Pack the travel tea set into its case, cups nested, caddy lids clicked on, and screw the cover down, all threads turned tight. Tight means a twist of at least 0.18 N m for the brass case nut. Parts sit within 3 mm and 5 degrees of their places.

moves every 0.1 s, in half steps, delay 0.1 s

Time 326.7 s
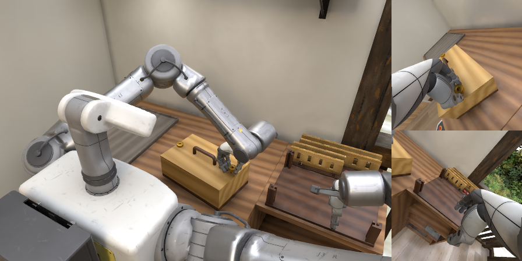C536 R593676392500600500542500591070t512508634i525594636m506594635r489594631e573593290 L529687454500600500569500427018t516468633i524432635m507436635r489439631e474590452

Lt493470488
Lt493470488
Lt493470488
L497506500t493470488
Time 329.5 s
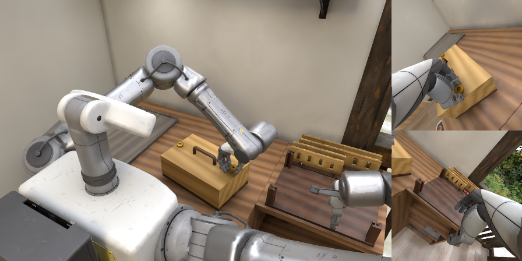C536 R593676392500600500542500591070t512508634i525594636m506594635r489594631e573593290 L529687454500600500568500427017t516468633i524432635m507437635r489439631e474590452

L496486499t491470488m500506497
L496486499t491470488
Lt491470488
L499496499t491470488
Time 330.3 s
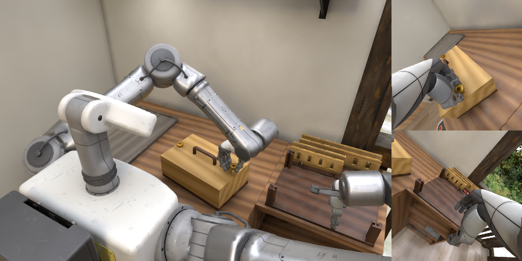C536 R594676392500600500542500591070t512508634i525594636m506594635r489594631e573593290 L530685454500600500568500427017t516468633i524432635m507437635r489439631e473589452

L493498502t491470488
L493500504t491470488
L494502503t491470488
L496502502t491470488
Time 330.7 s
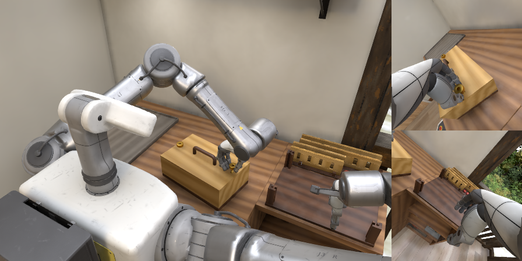C536 R593676392500600500542500591070t512508634i525594636m506594635r489594631e573593290 L529685454500600500568500427017t516468633i524432635m507437635r489439631e473589452

L496506499t491470488
L496508499t491470488
L497510500t491470488
L497510500t491470488
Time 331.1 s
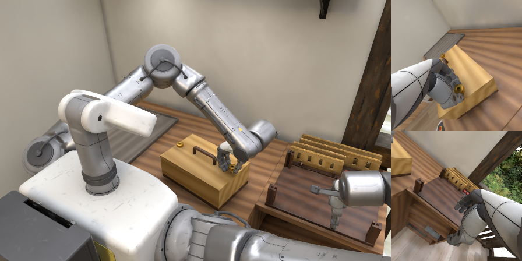C536 R594676392500600500542500591070t512508634i525594636m506594635r489594631e573593290 L529686454500600500569500427017t516468633i524432635m507437635r489439631e473590453

Lt491470488
Lt491470488
Lt491470488
Lt491470488
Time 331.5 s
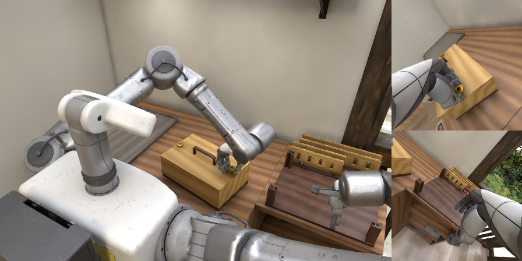C536 R593676392500600500542500591070t512508634i525594636m506594635r489594631e573593290 L529688454500600500568500427018t516468633i524432635m507436635r489439631e474591453

L499498501500510500500t490473489i499519493m500505498
L499498501500546500500t491477491i499517494m500503499
L497498503500584500500t491479493i499515495e468470519
L497496503499604499500t492481494i498513495m500502499
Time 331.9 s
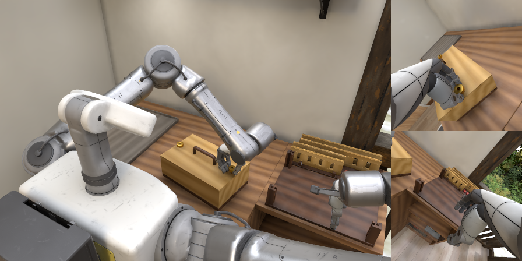C536 R594676392500600500542500591070t512508634i525594636m506594635r489594631e573593290 L529688454500600500558500419018t516468633i526432635m507436635r489439631e472590454

L497498503499610499500t493482494
L499498501500610497500t493483495i497512496e435484551
L499498501500608497500t493484495
L497496500499608499500t493484496m500501500
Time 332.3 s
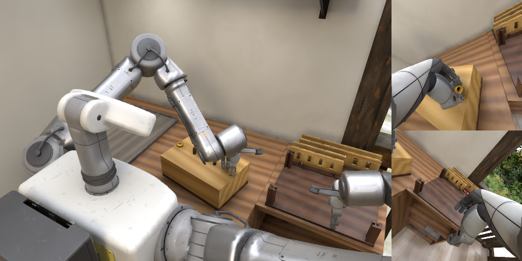C536 R593676392500600500542500591070t512508634i525594636m506594635r489594631e573593290 L529688455499600500485500401018t515469633i526433635m507436635r489439631e461584462

L497496500499608499500t493484496e414514570
L497498500499608499500t493485496i499512496
L499498499499608499500t493485495e422520553
L499498499497608497500t493486495m500502499
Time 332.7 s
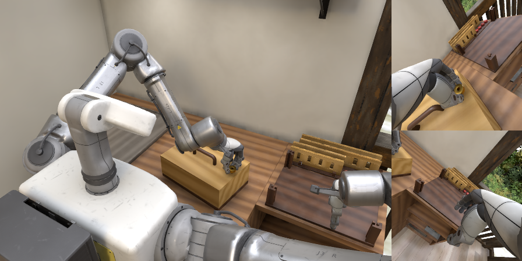C536 R593676393500600500542500591070t512508634i525594636m506594635r489594631e573593290 L529688455499600501420500440019t515469634i525432635m507436635r489439631e444586475

L499498499497608497500t493486496i498512496e466494512
L499498499497608500500t493487496m500503499
L499498499497608500500t493487496
L500496497497608500500t493488496
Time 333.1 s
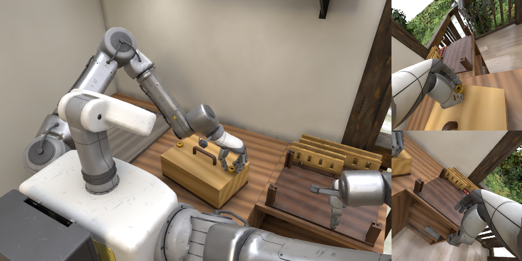C536 R593676393500600500542500591070t512508634i525594636m506594635r489594631e573593290 L529688455499600501401499514019t516468633i526431635m507435635r489439631e437584478

L499494499499608499500t493487496
L497494497499608499500t494487496e565536484
L496494499497598500500t494487496e546566510
L493496502499560501500t494486496
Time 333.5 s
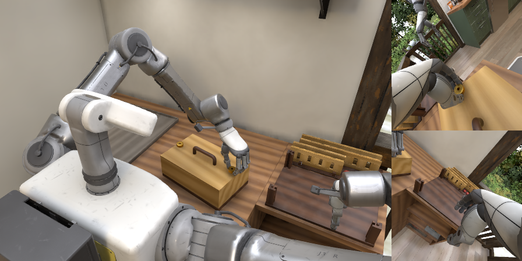C536 R594676392500600500542500591070t512508634i525594636m506594635r489594631e573593290 L530688455501600501440500580019t515469634i526432635m507435635r489439631e450583470

L494496500500520503500t494487496e513522504
L494494500t494488496
Lt494488496m500504498
L494496500t495492498i498510497m500503499
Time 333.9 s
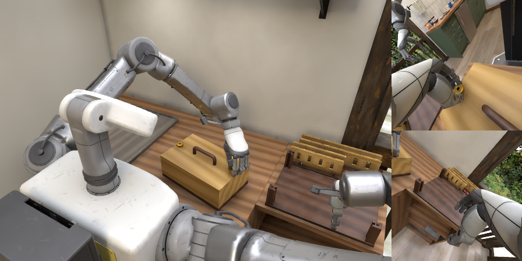C536 R594676392500600500542500591070t512508634i525594636m506594635r489594631e573593290 L530688455500600500464500593019t516468633i526431635m507434636r489439631e453589472

L491494497t499498499i500503499m500501499
L490494496500490500500t500501500i501500500m500499500e486504512
L490494496500454500500i500499500r500499500e461494521
L494494497500418500500t500501500r500498500
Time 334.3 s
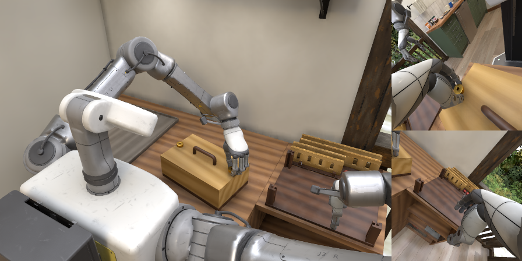C536 R594676392500600500542500591070t512508634i525594636m506594635r489594631e573593290 L529688455500600500462500592022t515469633i526430635m507433636r489439631e451589473

L497494497499398499500i499499500m500501500
L499496499499394499500t499503500i500497500m500499499r500496500
L497498500499394499500
L497498500500396500500
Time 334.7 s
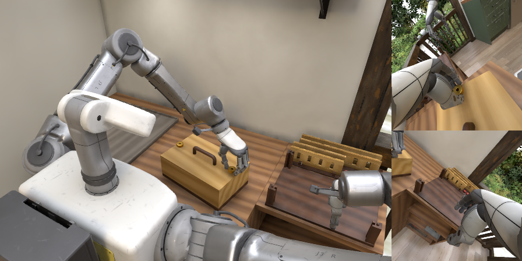C536 R593676392500600500542500591070t512508634i525594636m506594635r489594631e573593290 L529688454500600500414500551025t515471633i525428635m507430637r489436631e441584476

L497496500503396500500t500499500
L496496499503394500500
L496498499501394499500t500499500m500498500r500497500
L496498499500394500500t500501501m500497500r500494500
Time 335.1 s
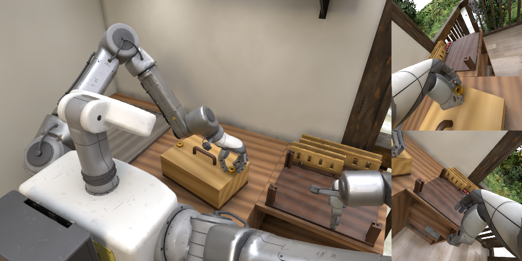C536 R593676392500600500542500591070t512508634i525594636m506594635r489594631e573593290 L529688454500600499402500480027t515471633i526426635m507429636r489434631e440580474

L494498500501396501500i499500500r500493500e580474430
L494500500503396503500r500495500
L496498499504394501500e586484413
L493498499504394501500
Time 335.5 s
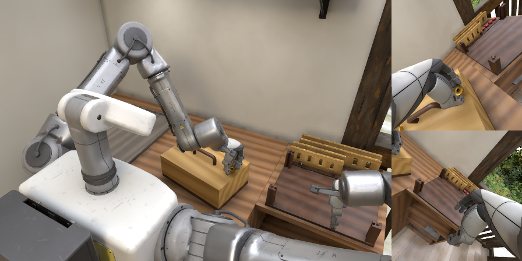C536 R594676392500600500542500591070t512508634i525594636m506594635r489594631e573593290 L529688454500600498441499419030t515472634i525426635m507426636r489427631e454576462

L493498499503396503500e573508426
L493498499503396503500
L494498497501394501500e559538465
L493498496500404503500e545554493
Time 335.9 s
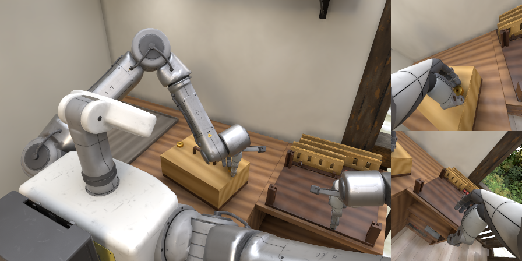C536 R593676392500600500542500591070t512508634i525594636m506594635r489594631e573593290 L530688455501600499511499401030t515472634i525426635m507426636r489426631e468577448

L491500497502440504500e526542505
hold
L491498497
hold
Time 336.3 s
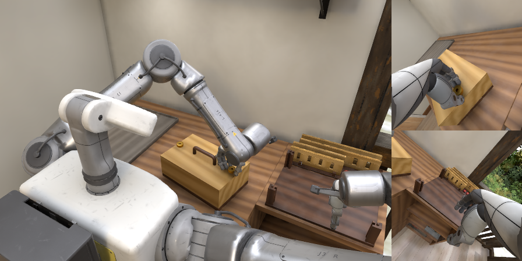C536 R594676393500600500542500591070t512508634i525594636m506594635r489594631e573593290 L529688455500600500553500415030t515472634i525426635m507426636r489426631e473584448

hold
Lt500498500m500501500
Lt501495500i500504500m500505500r500503500
Lt501494500i500505500m500506500r500505500
